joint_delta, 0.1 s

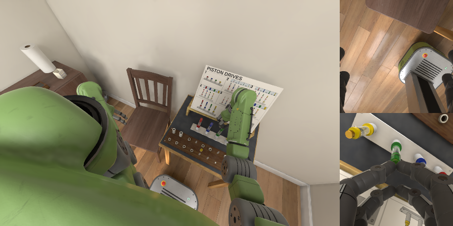R joints -13 19 26 68 122 146 11, 564 -85 153, 0 0 -100, -56 83 0, 0, tips 19 -8 146, 18 8 147, -18 6 147, -18 -9 146. L joints 60 -33 81 65 61 -148 121, 259 504 185, 0 0 -100, 51 -86 0, 126, tips 18 74 147, 18 -74 147, -18 -74 147, -18 74 147. Torso joints 759. Base. Camera 95 35 825, 49 26 -84, 47 -88 0

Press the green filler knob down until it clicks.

R502506476502523470521500t500499500i500499499m500499499r500502500 L497502500498499500502500 B500500500
